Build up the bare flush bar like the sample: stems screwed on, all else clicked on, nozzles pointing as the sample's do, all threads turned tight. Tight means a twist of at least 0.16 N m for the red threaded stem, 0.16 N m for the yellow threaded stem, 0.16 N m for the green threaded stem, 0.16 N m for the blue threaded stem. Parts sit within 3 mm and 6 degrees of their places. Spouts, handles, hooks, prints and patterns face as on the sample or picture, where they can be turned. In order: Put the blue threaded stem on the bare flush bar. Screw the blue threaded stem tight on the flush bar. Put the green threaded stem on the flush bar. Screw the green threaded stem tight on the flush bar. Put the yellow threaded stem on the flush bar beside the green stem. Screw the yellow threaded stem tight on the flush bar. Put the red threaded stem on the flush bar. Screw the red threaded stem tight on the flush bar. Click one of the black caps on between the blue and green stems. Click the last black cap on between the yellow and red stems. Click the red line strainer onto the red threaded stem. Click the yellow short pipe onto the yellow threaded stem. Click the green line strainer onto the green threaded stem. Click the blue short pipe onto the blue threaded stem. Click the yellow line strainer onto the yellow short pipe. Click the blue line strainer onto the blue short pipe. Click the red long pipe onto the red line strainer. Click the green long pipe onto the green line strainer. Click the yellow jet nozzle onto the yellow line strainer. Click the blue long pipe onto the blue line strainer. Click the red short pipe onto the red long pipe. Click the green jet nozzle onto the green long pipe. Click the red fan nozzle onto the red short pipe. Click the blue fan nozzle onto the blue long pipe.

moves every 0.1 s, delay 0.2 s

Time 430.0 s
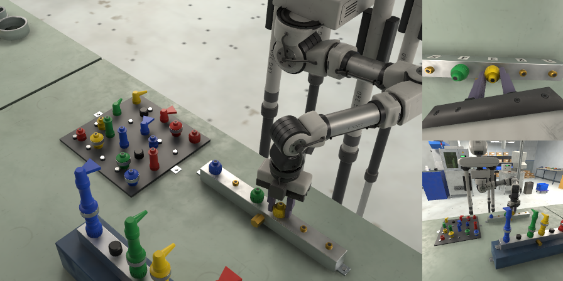C543 R545731441499600499583500444030e626674482

R500500502501557499500
R500500501501556499500
R500500501501556499500e500511498
R500500501501557499500
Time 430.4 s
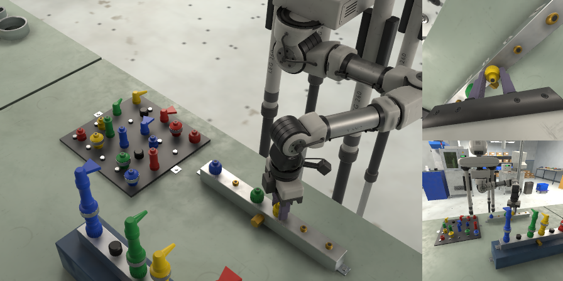C543 R545731442499600499515499401030e626677481

R500500501501556499500
R500500501501556499500
R500500501502556499500
R500500500502556499500
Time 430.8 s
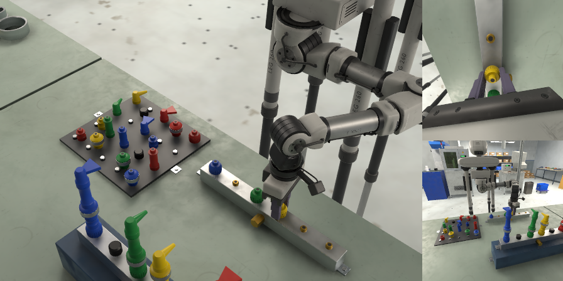C543 R545731442499600499445499416030e626681481

R500500500501556499500
R499500500501556499500
R499500500501556499500e496507496
R499500500500556499500
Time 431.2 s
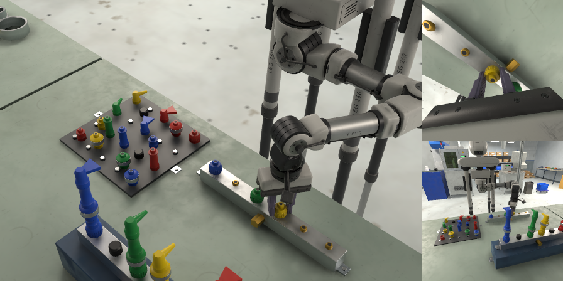C543 R545731442499600500400499494030e626684481

R499500500500556499500
R499500500500552499500
R499500500500533500500
hold
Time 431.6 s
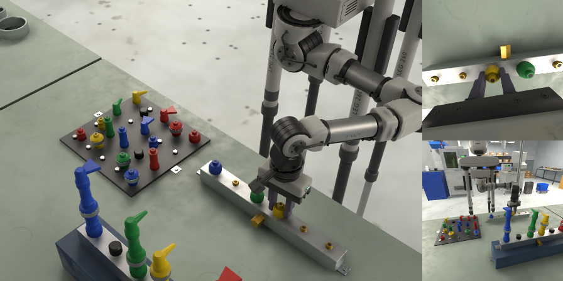C543 R546731442500600500428500569030e626686480

hold
hold
R498500500500500500516
hold
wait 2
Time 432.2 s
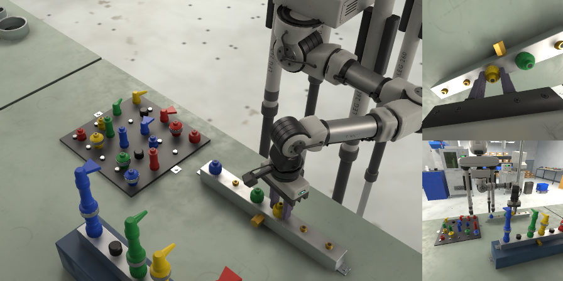C543 R546731442500600500443500582030e625687480

hold
hold
R501500500499487500500
R501500500499465500500
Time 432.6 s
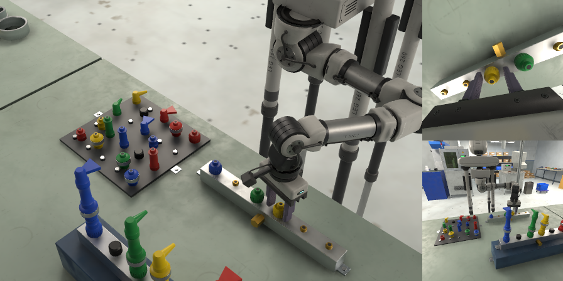C543 R545731442500600500443500582046e625687480

R500500500500450500500
R500500500500445500500e500499500
R500500500499444500500
R500500500499444500500
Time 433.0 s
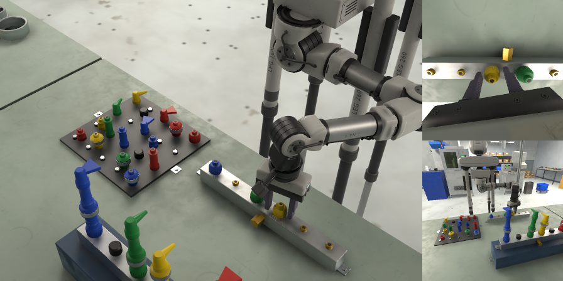C543 R545731442500600500414500550046e625685480

R500499500499445500500
R500500500500445500500
R500501500500444500500
R500500500499444500500
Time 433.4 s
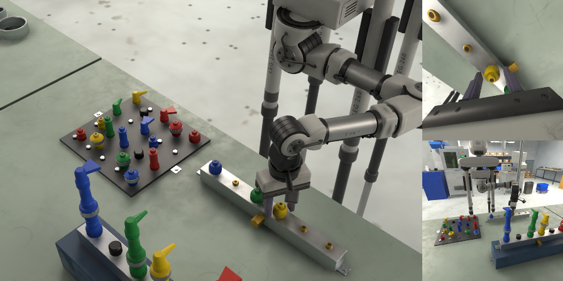C543 R545731442500600500408500461046e625684480

R500500500499444500500
R500500500499444500500
R500500500499444500500
R500500500499445501500
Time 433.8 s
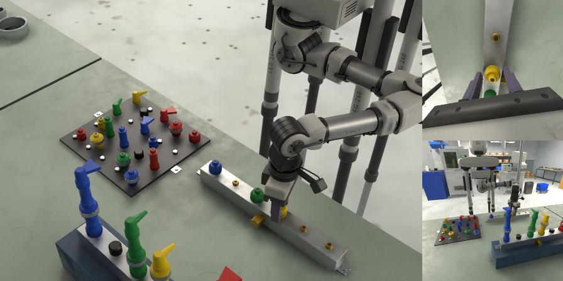C543 R545731442500600500467500406046e625680480

R501500500499445501500
R500500501500444500500e500494501
R500500501500444500500
R500500500499444500500
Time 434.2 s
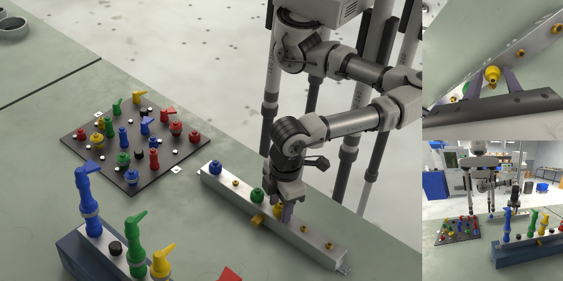C543 R545731442500600500547500412046e626677481

R500500500499444500500
R500500500499444500500
R500500500500445500500
R500499500500445500500
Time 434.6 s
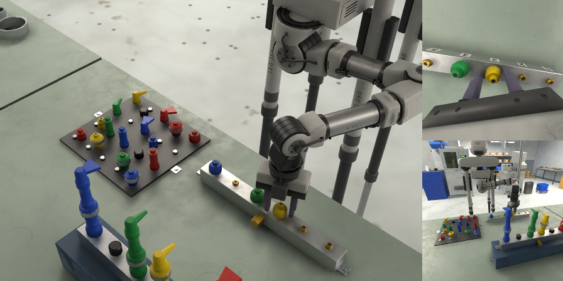C543 R545731442500600500597500475046e626673482

R501500500499444500500e499491502
R500500500499444500500
R500500500499444500500
R500500500499444500500
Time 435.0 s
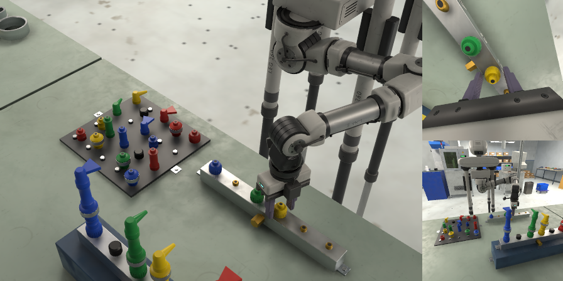C543 R545731442500600500584500554046e625668483

R500500500500444500500
R500499500500445500500
R501500500500457500500
R500500500500479500500
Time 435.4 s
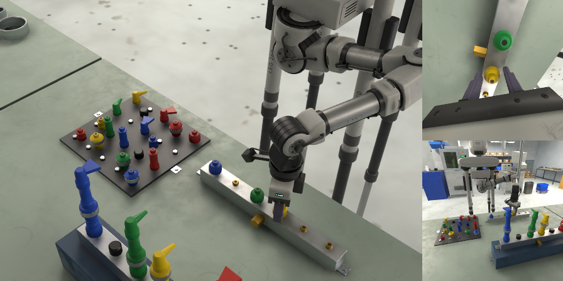C543 R545731442500600500517500599046e624662484

R500500500500494500500
hold
R500500500500500500460
R500500500500501500460
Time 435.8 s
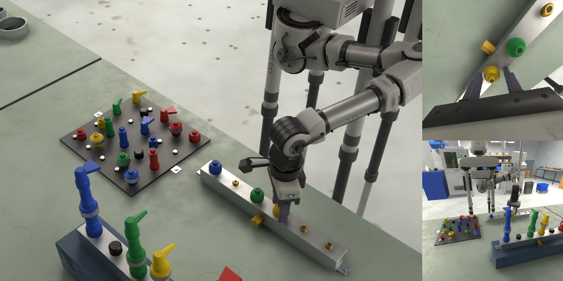C543 R545731442500600500487500599046e623659484

R500500500500501500460e502503500
Re502503500
R500500500500500500464
hold
R500500501500500500500
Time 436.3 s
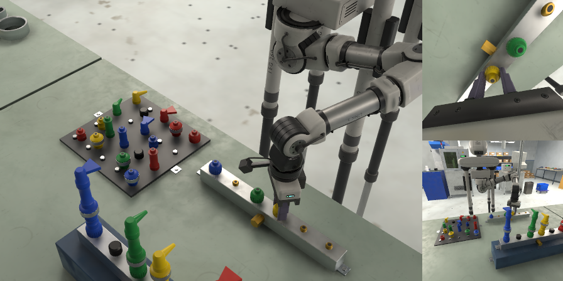C543 R545731442500600500488500599030e623660484

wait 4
R500500501500523500500
R500500501501546500500
R500500501501555500500
R500500501501556500500e503515497
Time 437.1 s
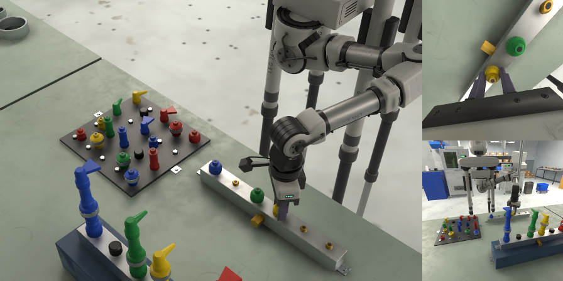C543 R545731442500600500500500600030e624661484

R500500501501556500500
R500500501501556500500
R500500501501556499500
R500500501501556499500e500514496
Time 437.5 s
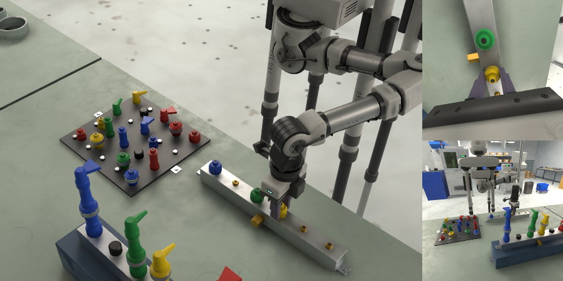C543 R545731442500600499573501568030e625667483

R500500501502556499500
R500500501501556499500
R500500501501556499500
R500500501501556499500
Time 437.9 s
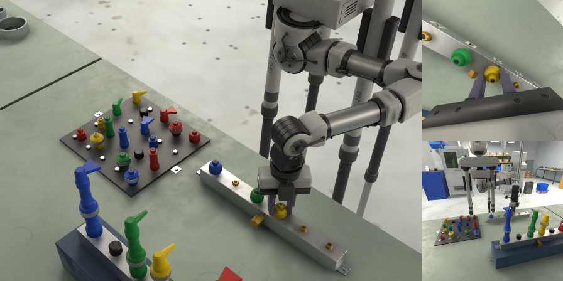C543 R545731442499600499600501492030e626672482

R500500501501556499500
R500500501501556499500e499511497
R500500501501556499500
R499500501501556499500
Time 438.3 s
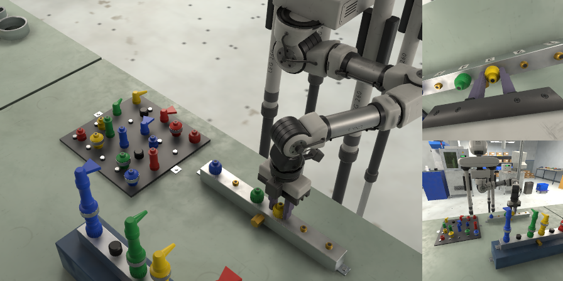C543 R545731442499600500562500421030e626676482

R499500501501556499500
R499500501501556499500
R500500501501556499500
R499500500501556499500
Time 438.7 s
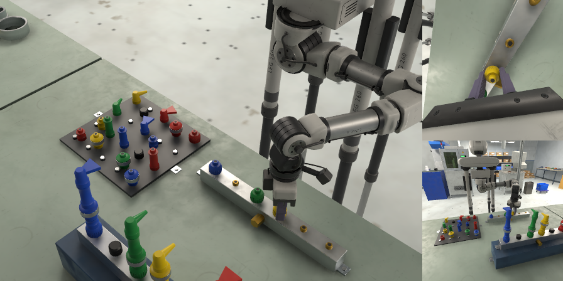C543 R545731442500600500484500401030e626680481

R499500500501555499500e498510497
R499500500501555499500
R499500500501556499500
R499500500501556499500
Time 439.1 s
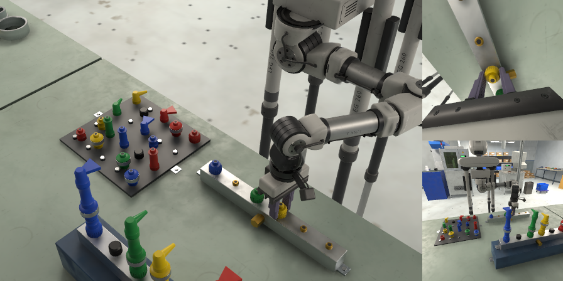C543 R545731442499600499416499445030e626683481

R499500500501556499500
R499500500501556499500
R499500500501556499500
R499500500501552499500e497507497
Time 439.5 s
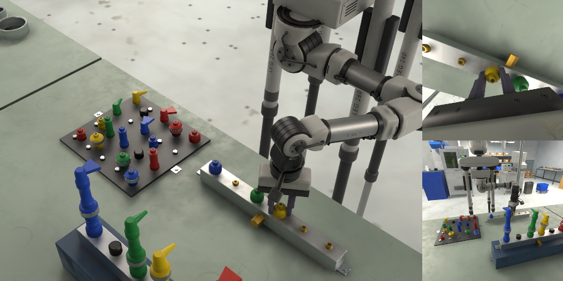C543 R545732442499600499403499524030e626686481

R499500500500533499500
R499500500500513499500
hold
hold
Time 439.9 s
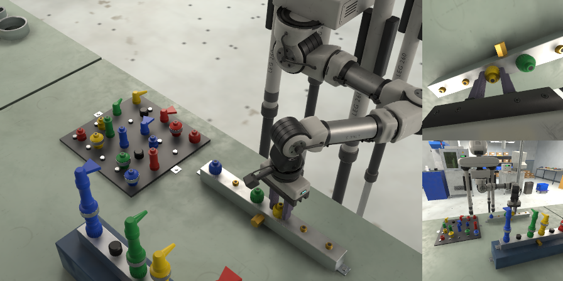C543 R545732442499600500438500579030e626688480

R499500500500499500516
hold
hold
hold
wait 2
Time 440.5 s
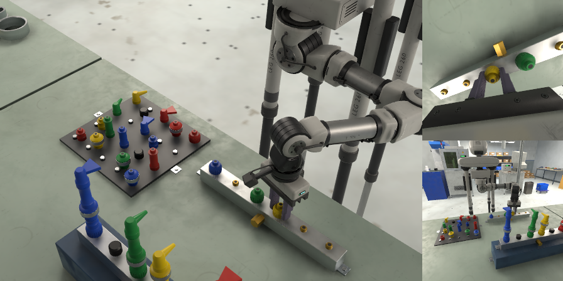C543 R545732442500600500443500582030e625688480

R500500500500496499500
R500500500500477500500
R500500500499456500500
R501500500499446500500
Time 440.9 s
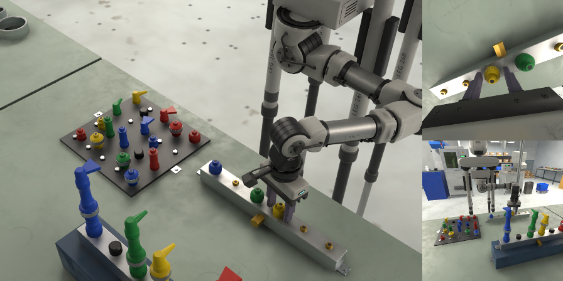C543 R545732442500600500441500581046e625688480

R500500500500445500500
R500500500500444500500
R500500500499444500500
R500500500499444500500
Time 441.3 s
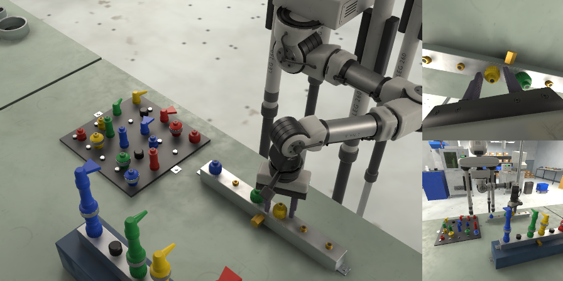C543 R545732442500600500402500521046e625686480

R500500500499444500500
R500500500499444500500
R500500500499445500500
R500500500500445501500
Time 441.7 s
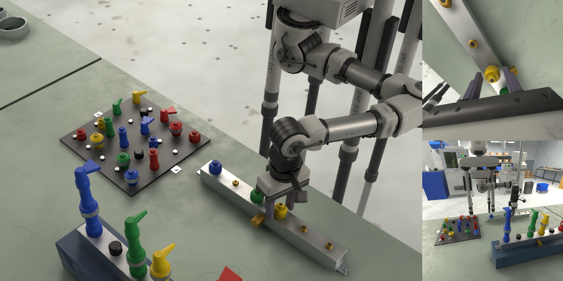C543 R545732442500600500418500442046e626683480

R500500500500444501500
R500500500499444500500e501497501
R500500500499444500500
R500500500499444500500
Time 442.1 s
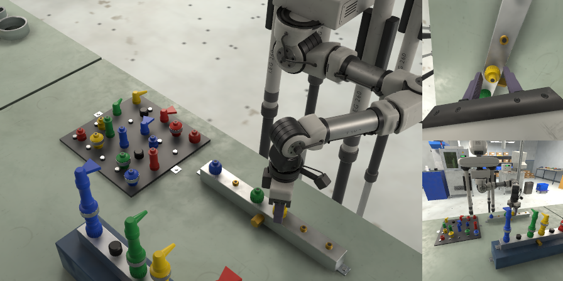C543 R545732442500600500477500403046e626680481

R501499500500444500500
R500499500500445500500
R500500500499445500500
R500501501499444500500
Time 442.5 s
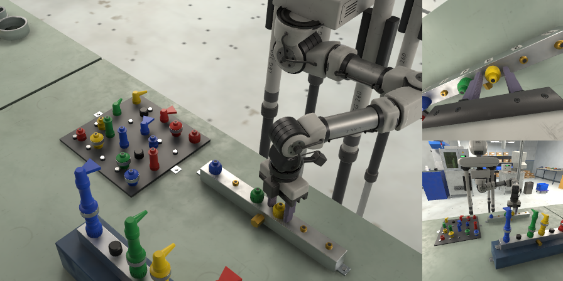C543 R545732442500600500556500417046e626677481

R500500501499444500500
R500500500499444500500
R500500500499444500500
R501500500500444500500
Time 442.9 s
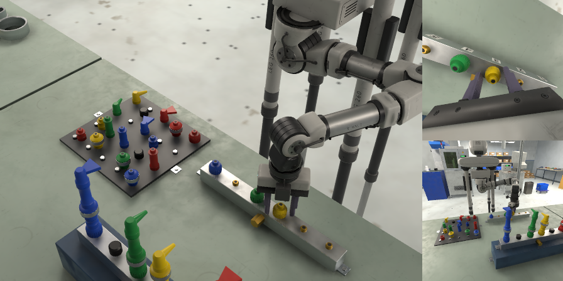C543 R545732442500600500600500496046e626672482

R500499500500445500500
R500500500499445500500
R500500500499444500500e500490503
R500500500499444500500
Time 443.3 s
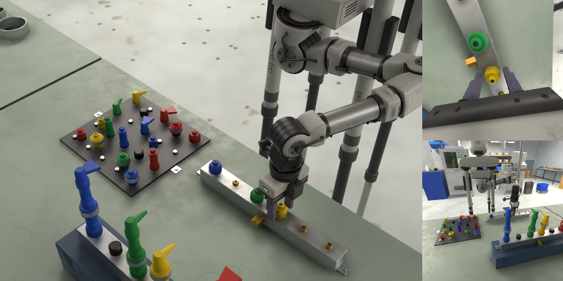C543 R545732442500600500571500571046e625667483

R500500500499448500500
R500500500500467500500
hold
hold
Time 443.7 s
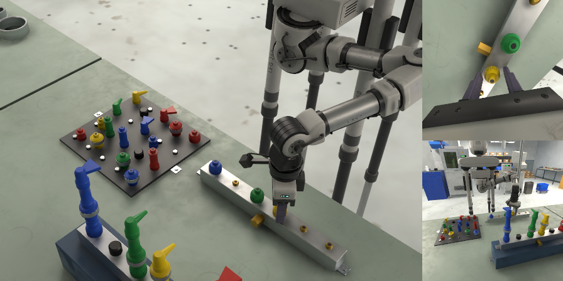C543 R545732442500600500498500600046e624662484

R500500500500500500460
R500500500500500500460
R500500500500500500460
R500500500500500500460
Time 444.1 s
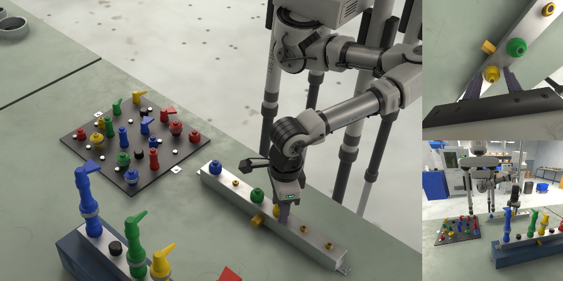C543 R545732442500600500487500599046e624661484

R500500501500500500469
hold
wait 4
R500500501500522500500
R500500501501544500500
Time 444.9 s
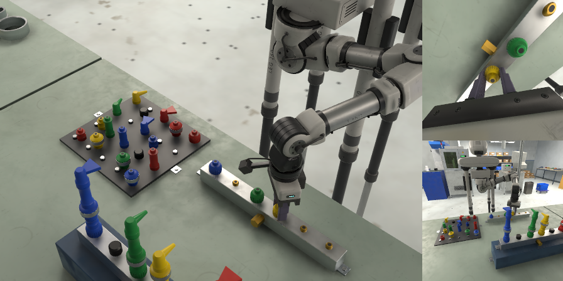C543 R545732442500600500487500599030e624661484

R500500501501553500500
R500500501501553500500e503516497
R500500501501553500500
R500500501501554500500
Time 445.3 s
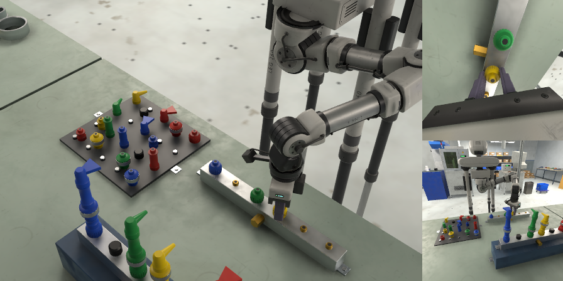C543 R545732442500600499527501596030e624664484

R500500501502554499500
R500500501502553499500
R500500501502553499500
R500500501501553499500e499514496
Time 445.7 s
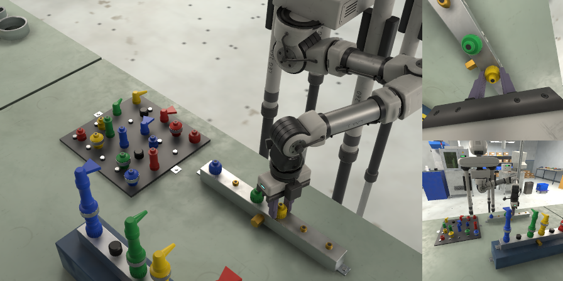C543 R545732442499600499592501540030e626670483

R500500501501553499500
R500500501501553499500
R500500501501553499500
R500500501501553499500
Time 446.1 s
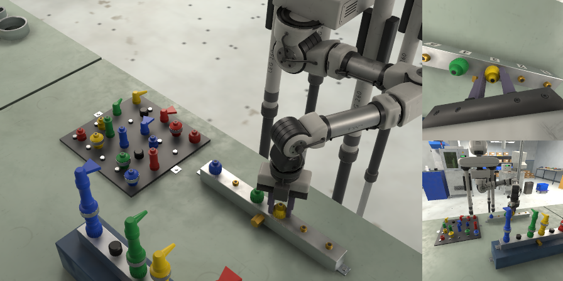C543 R545732442499600499593501463030e626675482

R500500501501553498500
R500500501501553499500
R500500501501553499500
R500500500501550499500
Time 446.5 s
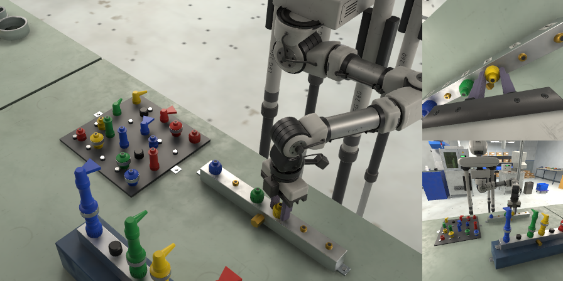C543 R545732442499600500549500413030e626678481

R499500500500533500500
R499500500500514500500
hold
hold
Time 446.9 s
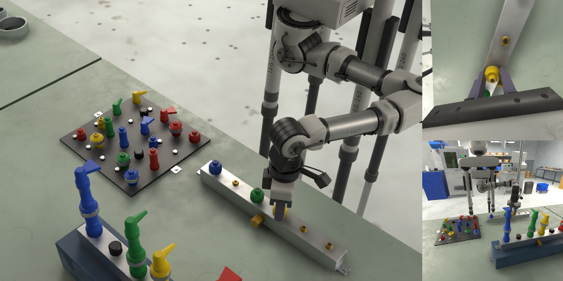C543 R545732442500600500478500402031e626680481

R500500500500501500515
hold
hold
hold
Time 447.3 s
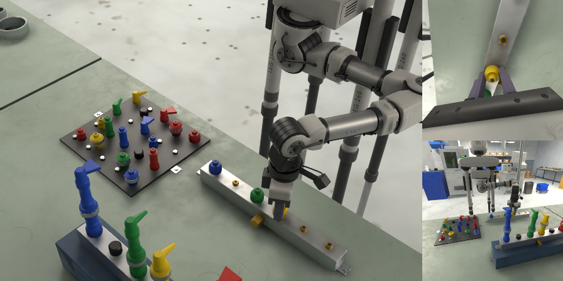C543 R545732442500600500475500403031e626680481

R500498500
R500489500e500499500
R499479502
R495472507
